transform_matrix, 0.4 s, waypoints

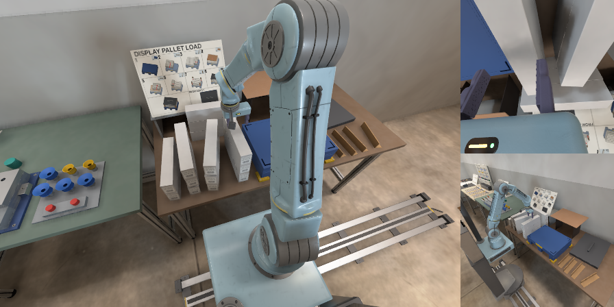R 512 13 268, 0 0 -100, 0 100 0, 65. Base. Camera 11 164 771, 57 -17 -80, -29 -96 0
matrix: -1.000 -0.001 -0.003 0.512 -0.001 1.000 -0.004 0.013 0.003 -0.004 -1.000 0.268; gripper: 0.065
base: 0.000 0.000 0.000

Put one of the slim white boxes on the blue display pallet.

matrix: -1.000 0.000 0.000 0.513 0.000 1.000 -0.001 0.017 0.000 -0.001 -1.000 0.261
